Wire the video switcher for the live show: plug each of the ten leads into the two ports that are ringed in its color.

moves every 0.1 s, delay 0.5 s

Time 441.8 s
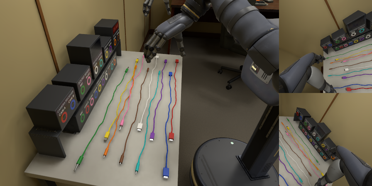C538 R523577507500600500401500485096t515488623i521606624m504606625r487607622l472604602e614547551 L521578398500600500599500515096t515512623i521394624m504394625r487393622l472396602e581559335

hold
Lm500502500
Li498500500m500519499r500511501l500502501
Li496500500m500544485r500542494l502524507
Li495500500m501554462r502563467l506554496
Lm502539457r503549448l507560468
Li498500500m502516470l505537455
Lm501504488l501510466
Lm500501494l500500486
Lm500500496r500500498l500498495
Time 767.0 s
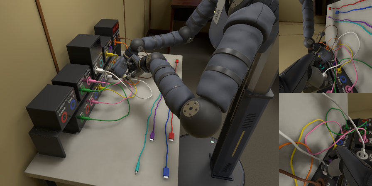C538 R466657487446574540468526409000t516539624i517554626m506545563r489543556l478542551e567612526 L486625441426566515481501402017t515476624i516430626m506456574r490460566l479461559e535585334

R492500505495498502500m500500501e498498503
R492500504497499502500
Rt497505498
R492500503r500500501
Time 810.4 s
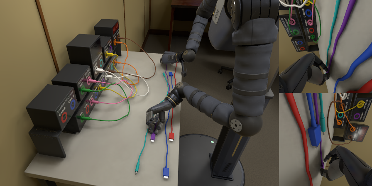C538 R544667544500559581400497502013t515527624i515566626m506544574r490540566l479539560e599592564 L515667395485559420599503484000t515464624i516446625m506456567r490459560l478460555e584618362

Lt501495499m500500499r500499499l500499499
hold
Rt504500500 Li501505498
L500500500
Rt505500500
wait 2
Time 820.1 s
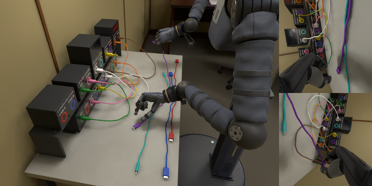C538 R528629537453559566419500442005t515533625i516560626m507545563r490543556l478542551e605559580 L500655408439559447567503426015t515475625i515432625m506457574r490460566l478461559e574608342

L500521500t500497499i500503499
L500521500t500491498i501509498m500500497r500500498l501500498
L501517500t501484496i502515496r500500497
L500511500t499505501i499497501m500500499r500500499l501500500
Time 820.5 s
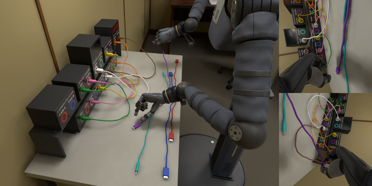C538 R528629537453559566419500442005t515533625i516560626m507545563r490543556l478542551e605559580 L500657408439559447567503426012t515472624i515432625m506457574r490460566l478461559e574608343

L500507500t501510502i499492502m500500502r500500502l500500502
Lt503511502i499492502
L499501499t502505501l500500501
Lt503503501
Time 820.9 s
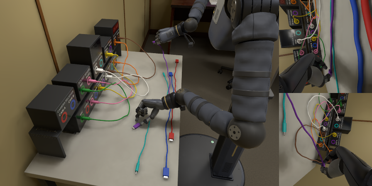C538 R528629537453559566419500442005t515533625i516560626m507545563r490543556l478542551e605559580 L500666408438559448566503425002t515466623i516439623m506457572r490460565l479461558e574609344

Lt503499501i500499501
L501501500500501500500t502495500i500504500
L501501500500502500500t502494500i500505500
L501501500500502500500t502494500i501507500
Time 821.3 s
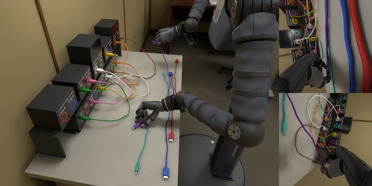C538 R528629537453559566419500442005t515533625i516560626m507545563r490543556l478542551e605559580 L500668408438559448566503425012t513473624i515434625m506457574r490460566l479461560e575610345

Lt502494500i501507500
Lt502494500i501508500
Lt501496500i501509499
L500502499500500499500t502495498i502508497
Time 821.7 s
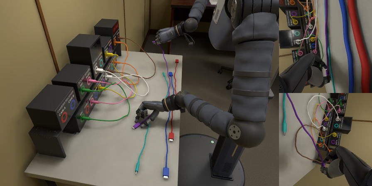C538 R528629537453559566419500442005t515533625i516560626m507545563r490543556l478542551e605559580 L501667409437559449565503424011t513472625i515434626m506457574r490460566l479461560e575610345

Lt502490496i502512495m500500498r500500497l500500498
L501501499t503485495i503516494m500500497l501500497
L501499499m500500497r500500497
L501496500t502487496m500500497r500500497l501499497
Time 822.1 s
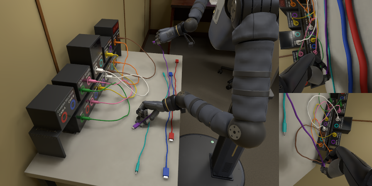C538 R528629537453559566419500442005t515533625i516560626m507545563r490543556l478542551e605559580 L501667409436558450564503423004t514467625i515438627m506457574r490460566l479461560e574610345

L500492501t502488496i502514495m500500497r500500497
L500489502t501492498i501510497m500500497r500500497l500500498
L501488503t501494498i501507498m500500497r500500497l500500498
L501489502t501493498m500500497r500499498
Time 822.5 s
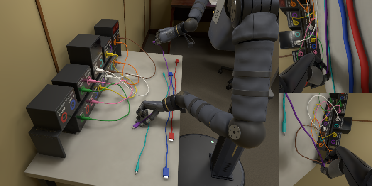C538 R528629537453559566419500442005t515533625i516560626m507545563r490543556l478542551e605559580 L500667409437559450564503423003t514466624i515439626m506457572r490460564l479461558e574609345

L500491502m500499498l500499499e496498497
L500495501r499498499
hold
hold
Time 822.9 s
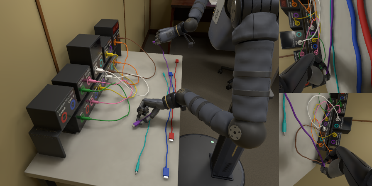C538 R528629537453559566419500442005t515533625i516560626m507545563r490543556l478542551e605559580 L501664409437559450564503423004t514467624i516440626m506456568r490460560l479460555e574609344

R499499499500499500500 L500495502500502500500
R497498499500498500500t500511496i502489496 L500488504500504500500
R495496498500496500500t500510497i502489497 L500477508500506500500t501492498
R493495498500493500500i501490497 L500468511501509500500
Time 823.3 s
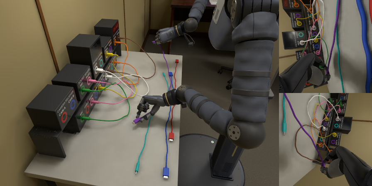C538 R528629537453559566419500442005t515533625i516560626m507545563r490543556l478542551e605559580 L501661410437559450564503423004t514467624i516440626m506456566r490459558l479460553e573609343

R490493497499491499500r499499500 L500464516501510500500
R487491496499490499500t501509497i501490497m500500501 L499464519500511500500
R485491495499489499500r500499501l500500501 L498465524500512500500
R485492495499488499500 L497469527500514500500
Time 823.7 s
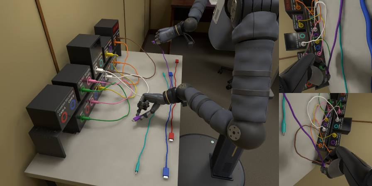C538 R527628537452559565420500440005t515533625i516560626m507545563r490543556l478542551e605558580 L501657411435559452561502421004t514467624i516440626m506456566r490458558l478459553e573608342

R484492494499488500500t501509498m500500501l501499501 L495473531500514501500e475500505
R484492493499488500500i502491497 L495477533501514501500t502491498i501508498
R483494493499488499500 L494479536501514500500
R482495492499488499500 L494481537501514499500t501492498
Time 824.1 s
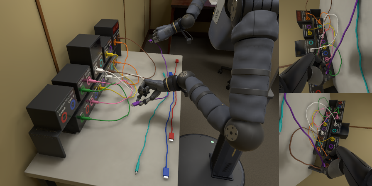C538 R522625535444560557429501430005t515533624i515561626m507545563r490543556l478542551e606555581 L500642419428559463548503412004t514467624i516440626m506456566r490458558l478459553e569605339

R481496489499488499500 L492483537501515500500t501492498i501509497
R479496487499488499500 L489486537500516500500t501490497i501511497m500500499r500500499l500499499
R478497486499489500500 L486490537500515500500t501489496i501512496m500500498r500499498
R479499485499489500500 L483495537501514500500t501487496i502513496l500499498
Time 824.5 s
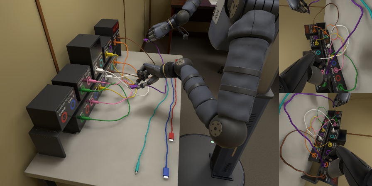C538 R514622532435561546443500418005t515533625i516560626m507545564r490542557l479541552e606552581 L498631434422559479528504404004t514467624i516439626m506456566r490458558l478459553e559605342

R479501485500489499500 L480501535501513500500t502486496i503514495
R478501486500489499500 L477505533501513500500t502484495i503516494m500500499
R478503488499490500500 L474512528501512500500
R478504490499491500500 L472519523501509500500t502485495i502515495
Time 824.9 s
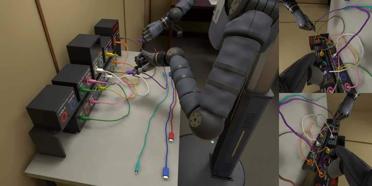C538 R506620526429563533458500409005t515533625i516560626m507545564r490542557l479541552e602553581 L494624451419559497507504400004t515467624i515440626m506455565r490458558l478459553e547606349

R477505491500494499500 L472527515500505499500
R476505493 L474532509
R476507495 L476536505
R477507497 L479537504
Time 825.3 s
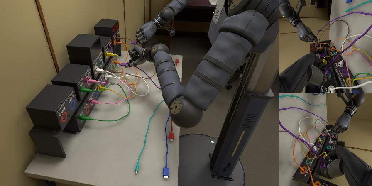C538 R496621520425563521473500404005t515533625i516560626m507545564r490542557l479541552e594556581 L485625466420559513487505401004t514467624i516440626m506455563r490457556l478458551e534603357

R480506499 L484536503
R485505500 L489535501
R490504500 L493527500t502487496i501513495
R494502500 L497517500t502491498i500509497
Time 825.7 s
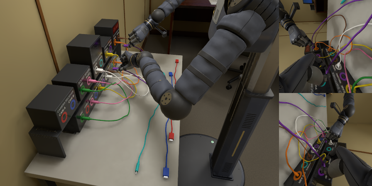C538 R486623516424564515480500402005t515533625i516560626m507545564r490542557l479541552e582557579 L474637473421559518481505402003t514467624i517440626m506455563r490457556l478458551e527601364

L499507500t502493498i500507498
Rt502509498i500492498m500499501r500500501 L500502500t502492498m500500501r500500501l501501501
hold
R500500500 Lm500500502
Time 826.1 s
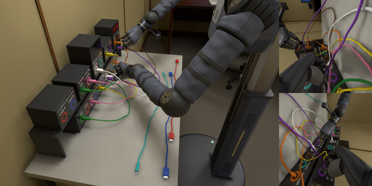C538 R478626516425564515480500402005t515533625i516560626m507545564r490542557l479541552e574559577 L467652474421559518481505402003t514467624i517440626m506455563r490457556l478458551e528604370

hold
hold
hold
Re505507500
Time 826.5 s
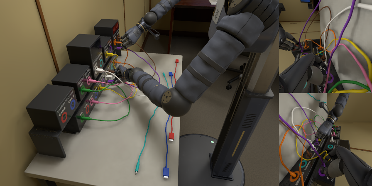C538 R477626516424564515480500402005t515533625i515561626m507544565r490542558l479541552e572559576 L466655474421559518481505402004t515467624i515439626m507455564r490457557l478459552e529606372

Re508513499
Re508513499
Re508512499
Re508514498
Re509516497
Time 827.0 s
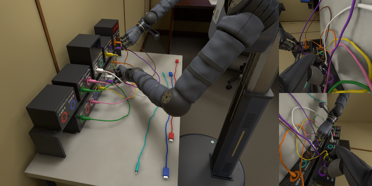C538 R477626516424564515480500402004t516534625i515561626m507544565r490542558l479541552e572559576 L466655474421559518481505402004t515467624i515439626m507456565r490457557l478459552e529606372

Re510518496
Re510518495 Lt500492498i501508498r500501501l500500501
R500500500500500501500e510520494
Re511522493
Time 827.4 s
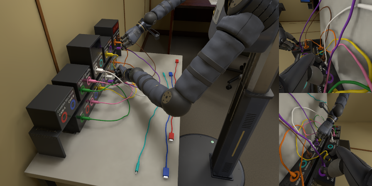C538 R477626516425564515480500402004t516534625i515561626m507544565r490542558l479541552e576564576 L466655474421559518481505402004t515467624i515439626m507456565r490457557l478459552e529606372

Re512525490
Rt500508497i501490497e512526488
R500500500e512528485
Re510526485
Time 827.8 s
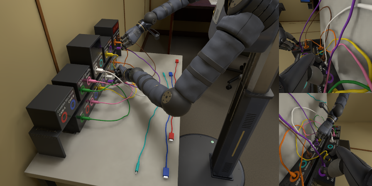C538 R477626516425564515480500402004t516534625i515561626m507544565r490542558l479541552e580571574 L466655474421559518481505402004t515467624i515439626m507456565r490458557l478459552e529605372

hold
hold
hold
R498501500t501510497 L499501500500500501500t501491498i502510497
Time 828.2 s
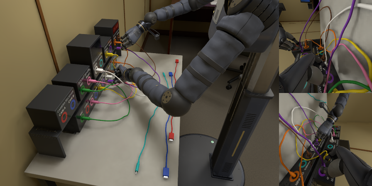C538 R477626516424563515480499402004t516534625i515561626m507544565r490542558l479541552e584582570 L466655474421559518481505402004t514467624i515439626m507455565r490458558l478459553e529606372

R496501500501500499500i501490497m500501499r500500499 L497502500m500500499r500499499l501500499
R493502501502500498500 L495503500500501501500
R491503501503500498500i502489497 L494504500t501491497
R490504501 L493504500500501501500
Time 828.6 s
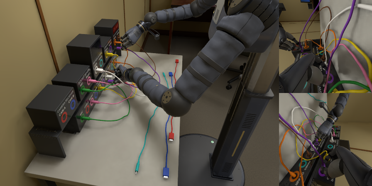C538 R477626516424563515480499402004t515533624i515561626m507544565r490542558l479541552e587588566 L466655474421559518481505402004t514467624i515439626m507455565r490458558l478459553e529606372

R490503501502500499500 L494503501500501501500
R491501502 L495502501
R493500502 L496501501
R495499501499500500500 L496500500
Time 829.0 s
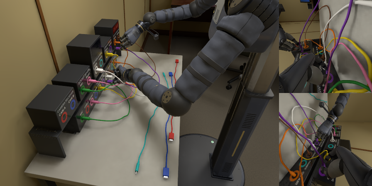C538 R475627516425564516480501402005t515534624i515561626m507545564r490542558l479541552e585589566 L465656474421558518480504402004t514467625i516440626m507455564r490457558l479459552e529606372

R496500500 L497499500501500500500
R497500500 L497500501
R497499500499500501500t501510497m500500499r500501499l500501499 L497501501501501500500
R497500502500499501500t501512497i502487496 L496500500500501500500t502490497i501512496m500500499r500500499l500499499
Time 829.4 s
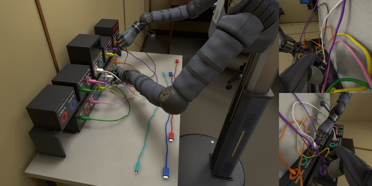C538 R471628517426565518480504402005t515534624i516561626m507545564r490542557l479541552e581589564 L463657474420557519479504402004t514467624i516440626m507455564r490457557l479459552e528605374

R497501504t501514496i502485495 L496500498499501500500t502488497i502513496
R497500503501499500500t500515495i502483494r499500499 Lt501486496i502515495
R496500501t500516494i503481493 L497501500t501484495i502516494
Rt500518494i503480493m500500499 Lt501482494i502518493
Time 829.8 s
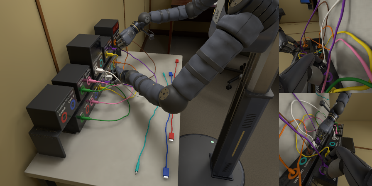C538 R469628517426565517480503402004t516534624i516561626m507545564r490542557l479541552e580590564 L462657475420557520479505402004t514467624i516440626m507455564r490457557l479459552e527605374

R496500502500500500500 L496501500i503518493
Lr500499499
Lm500499499
hold
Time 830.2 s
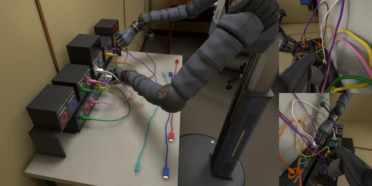C538 R469628517425565516482503402004t516534624i515561626m507545563r490543557l478542551e579589564 L461657474421557521478505403004t515467624i516440626m507455563r490457557l478458551e526603374

hold
hold
R497501504500498500500t501525490i506471487m500500501 L496501499500502500500t503473489i505526488m500501501r499500500
R497501505500496500500t501531485i507465482 L496501498500504500500t503467485i506532484
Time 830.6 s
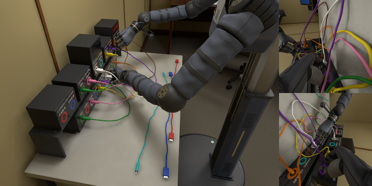C538 R469628517426565516482503402003t517535624i515561626m507545563r489543556l478542551e579589564 L461657475421557521478505403004t515467624i516441626m507455563r490457556l478458551e525603374

R496500504t501532485i507464481 L496501499499502500500t504466484i507532483
R495500502 L496501502500499500500i506533483
R495501501500502501500m500500499 L496501504500497500500t504467485m500499499
R494501500500504501500 L496501504500497500500
R494500502500501500500 L495501502500499500500
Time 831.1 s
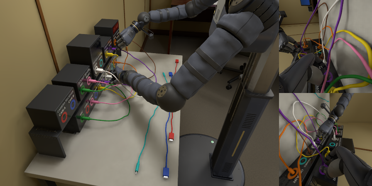C538 R469628517425565514484503401003t517535624i515561626m507545563r489543556l478542551e579589564 L461657474421557523476505403003t515467624i516441626m507455563r490457556l478458551e525603374

R495500504500498500500 L495501499500502500500
R495501506500496501500 L494501498500504500500
R495501506500497501500 L494501498500504500500
R494500504 L494501500500501500500
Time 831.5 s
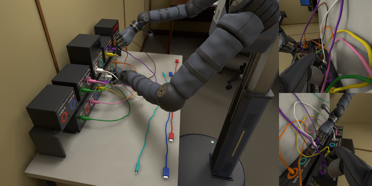C538 R469628517425565514484503401003t517535624i516561626m507545563r489543556l478542551e579588564 L461657475421557521477505403003t514466624i516441626m507455563r489457556l478458551e524603374

R493500501501502500500 L495501502500498500500
R493500500501504500500 L495501503500496500500
R493500500500504501500 L495501503
R493501502500501501500 L495501501
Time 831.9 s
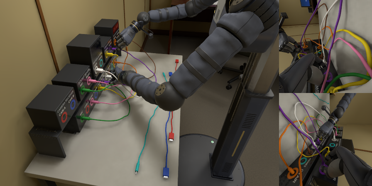C538 R469628518425565512487503401002t517536624i516561626m507545563r489543556l478542551e579588565 L461657474422557524474505403003t514466624i516441626m507454563r489457556l478458551e523601374

R494501504500499500500 L494501499500501500500
R494500505500499500500
L494502500499501500500
R494501503
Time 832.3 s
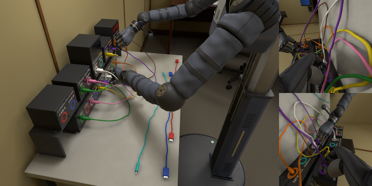C538 R469628517425565514485504401002t517536624i516561626m507545563r489543556l478542551e578588564 L461657475421557522477505403003t514466624i516441626m507454563r489457556l478458551e524602374

hold
hold
R494501502500501501500 L494501500500501500500
R494501502501502501500 L494501499501502500500
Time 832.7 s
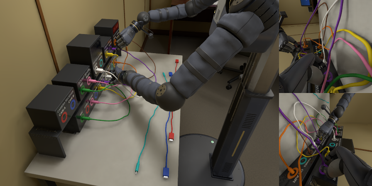C538 R469628517425565513485503401002t517536624i516561626m507545563r489543556l478542551e578588565 L461657475421557522476505403003t514466624i516441626m507454563r489457556l478458551e524602374

R494501501504501501500 L493501501
R494501501506501501500 L494502503500498500500
R494501502502501503500 L494501505500496500500
R495501503496500505500 L494501505500496500500
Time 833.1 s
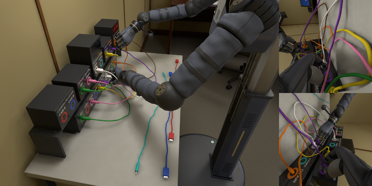C538 R469628517425565513485503401002t517536624i516561626m507545563r489543556l478542551e578588565 L461657475421558523475504403003t514466624i516441626m507454563r489457556l478458551e523601374

R495501504493500503500 L493501502500499501500
R494501504493500499500t499531485 L493501499500503501500
R493500503498500495500 L492501498500505500500
R493500502503500493500 L492501497500504500500
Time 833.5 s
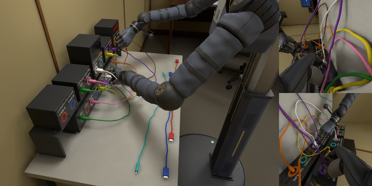C538 R469628517425563518484508402002t517536624i516561626m507545563r489543556l478542551e578588564 L460657475421557523476505403003t515466624i516441626m507454563r489457556l478458551e523601374

R493500501506500495500 L492501499500501500500
R493501502507500498500 L493502503500497500500
R494501503501500502500 L493501505500495500500
R494501503495500505500 L493501504500496500500
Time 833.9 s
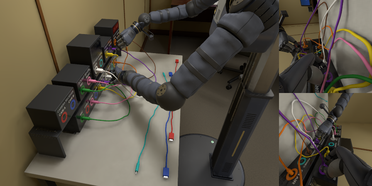C538 R469628517424564512484499401002t516536624i516561626m507545562r489543556l478542551e580588565 L460657475421557523475505403003t515466624i516441626m507454563r489457556l478458551e524602375

L493501502500499500500
R494501503501501501500 L493501500500502501500
hold
L492501500500501500500
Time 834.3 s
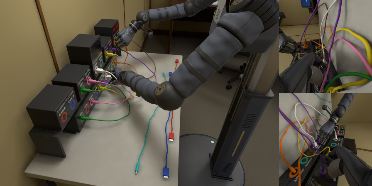C538 R469628517428567517484508402002t516536624i516561626m507545562r489543556l478542551e576587564 L460658475421557523476505403003t515466624i516441626m507454563r489457556l478458551e523601374

R493501503500500501500 Lt502467485
hold
hold
hold
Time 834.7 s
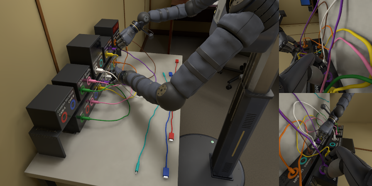C538 R469628517426565515484504401002t516536624i516561626m507545562r489543556l478542551e578587565 L460658475421557523476505403003t515466624i516441626m507454562r489457556l478458551e524603375

R494501505499498501500i506463480 L494501500500502500500
R494500506498497501500t500531485i507462479 L493501499500503500500t502466484i506534482
R493500504498499501500 L493502500500501500500
R492500501498503501500 L493502503501498500500
R492501499499506500500 L493501505501496500500
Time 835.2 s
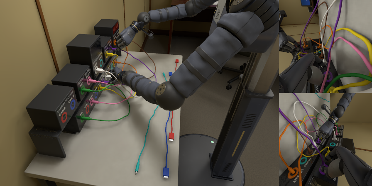C538 R469628517426565515484504401002t516536624i516561626m507545562r489543556l478542551e578588565 L460657475421557523476505403003t515466624i516441626m507454562r489457556l478458551e523602375

R492500499500506500500 L494501505500495500500
R492501502500501501500e496497501 L493501503500499500500
R493501506500496501500 L493501500500503500500
R494500509500494501500 L493501498500505500500
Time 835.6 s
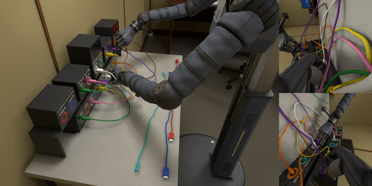C538 R469628518425565512486502401002t516536624i516561626m507545562r489543556l478542551e578587565 L460658475422557525474506404003t514466624i516441626m507454562r489457556l478458551e522600374

R493500509500494501500 L492502498500505500500
R492501505500499500500 L493501500500501500500
R491501501501505500500 L493501502500497500500
R491500499501507501500 L494502504500496500500
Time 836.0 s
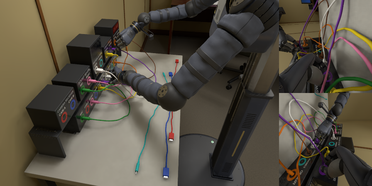C538 R468628517426565515481501402002t516536624i516561626m507545562r489543556l478542551e578588565 L459658475421557522478506403003t514466624i516441626m507454562r489457556l478458551e525603376

R491500500500505501500e497500499 L494502504499496500500
R492501503500501501500 L494502503499499500500
R493501506500498501500 L493502501500502500500
hold
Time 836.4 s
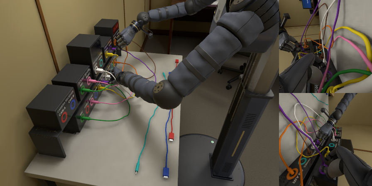C538 R469628518425565510487501401002t516536624i516561626m507545562r489543556l478542551e578585566 L459657475422557525473507404003t514466624i516441626m507454562r489457556l478458551e522600374

R492501505500499500500 L493502501500501500500
hold
hold
L496501501t502473489i505527488
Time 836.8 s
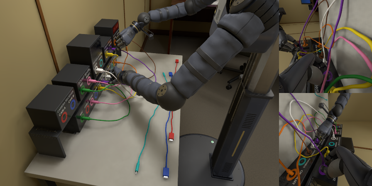C538 R468628517425565515482501402002t517536624i516561626m507545562r489543556l478542551e577585566 L459657475421557521478506403003t514466624i516441626m507454562r489457556l478458551e524603376

L499500500t500491497i501510497
L499500500t500501500i500499500
Rt498531486 L499499500t500502500i500498500
L503497500t500503500i500497500
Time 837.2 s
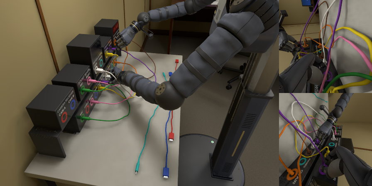C538 R469628517425565513484501401002t517536624i516561626m507545562r489543556l478542551e577584566 L459657475421557523476506403003t514466624i516441626m507454562r489457556l478458551e523602375

L507493499t500504500i500497500
L512483498500500500500t501506500i500494499m500501505r500502503l500502504
L517472497t501504500i500496499m500502507r500501503l500501503
L523465496m500501504r500502506l501502505
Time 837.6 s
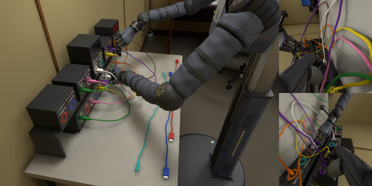C538 R469628517426566513484501401002t517536624i516561626m507545562r489543556l478542551e577584567 L460657475421557523476506403005t514467624i515440626m507454562r489457556l478458551e524602374

L527461496m500502504r500501504l500500503
L530459496m500501504l500500503
L531462498500499500500r500500502l500500502
L526471503500495499500r500500502
